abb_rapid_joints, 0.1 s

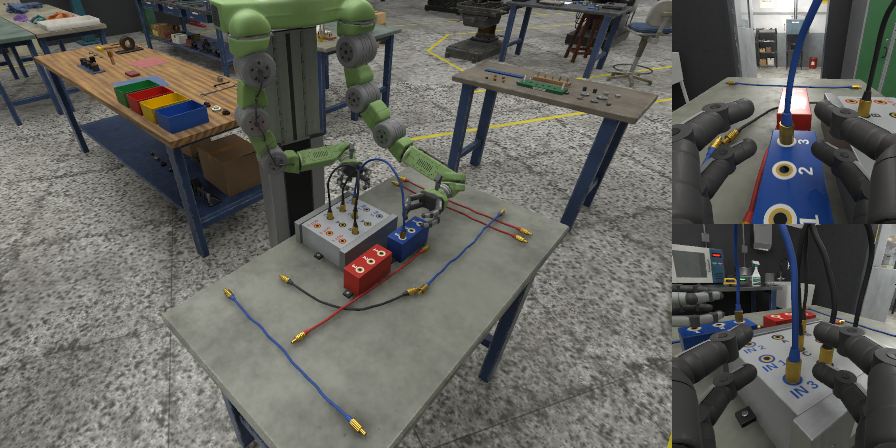R joints -83 -11 17 82 35 139 -56, 347 21 135, 91 -42 4, -42 -90 8, 46, tips 19 -31 147, 18 31 147, -18 32 147, -18 -32 147. L joints 13 13 27 38 122 -104 20, 607 64 131, 29 -96 -2, -96 -28 -2, 46, tips 18 31 147, 18 -31 146, -18 -31 146, -18 32 146. Torso joints 775. Base. Camera 1308 -677 852, -67 43 -60, 54 84 -1
T_ROB_R: MoveAbsJ [-83.3,-10.8,16.7,82.1,35.2,138.8,-56.0], vmax, fine, tool0;
T_ROB_R: g_MoveTo 46.0;
T_ROB_R: Set_thumb [18.6,-31.1,147.1];
T_ROB_R: Set_index [18.4,30.9,146.8];
T_ROB_R: Set_middle [-18.4,31.7,146.7];
T_ROB_R: Set_ring [-18.4,-31.5,146.8];
T_ROB_L: MoveAbsJ [13.1,13.2,27.3,37.9,122.4,-104.5,19.9], vmax, fine, tool0;
T_ROB_L: g_MoveTo 45.8;
T_ROB_L: Set_thumb [18.4,30.8,146.5];
T_ROB_L: Set_index [18.4,-31.1,146.3];
T_ROB_L: Set_middle [-18.4,-30.7,146.2];
T_ROB_L: Set_ring [-18.4,31.7,146.2];
Set_torso [775.2];
Set_base [0.0,0.0,0.0];

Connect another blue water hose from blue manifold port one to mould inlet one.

T_ROB_R: MoveAbsJ [-80.7,-11.4,16.4,83.0,39.0,122.3,-48.4], vmax, fine, tool0;
T_ROB_R: g_MoveTo 44.4;
T_ROB_R: Set_thumb [18.6,-30.5,147.1];
T_ROB_R: Set_index [18.4,30.5,146.9];
T_ROB_R: Set_middle [-18.4,31.1,146.7];
T_ROB_R: Set_ring [-18.4,-30.1,146.8];
T_ROB_L: MoveAbsJ [17.4,13.7,30.1,38.5,118.5,-109.6,26.4], vmax, fine, tool0;
T_ROB_L: g_MoveTo 44.8;
T_ROB_L: Set_thumb [18.4,30.3,146.5];
T_ROB_L: Set_index [18.4,-30.7,146.2];
T_ROB_L: Set_middle [-18.4,-30.5,146.0];
T_ROB_L: Set_ring [-18.4,29.6,146.4];
